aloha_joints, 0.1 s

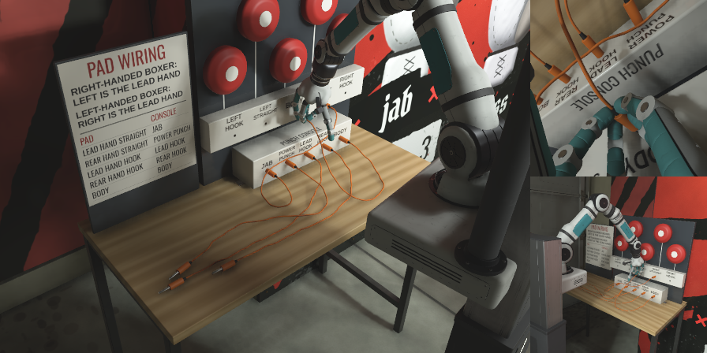R joints 20 35 99 10 27 -21, 658 -202 181, 33 -4 -94, 94 -12 33, 86, tips 0 -119 127, 9 -7 147, 13 12 150, -13 11 150, -10 -7 147. Torso joints 761. Base. Camera -245 955 942, 56 -61 -56, -73 -68 1
[0.357, 0.614, 1.735, 0.168, 0.469, -0.362, 0.55, 0.000, -0.119, 0.127, 0.009, -0.007, 0.147, 0.013, 0.012, 0.150, -0.013, 0.011, 0.150, -0.010, -0.007, 0.147, 0.761, 0.000, 0.000, 0.000]

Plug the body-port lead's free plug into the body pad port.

[0.352, 0.645, 1.684, 0.167, 0.481, -0.361, 0.53, 0.000, -0.119, 0.127, -0.003, 0.006, 0.138, 0.006, 0.013, 0.149, -0.005, 0.014, 0.149, 0.003, 0.006, 0.138, 0.761, 0.000, 0.000, 0.000]
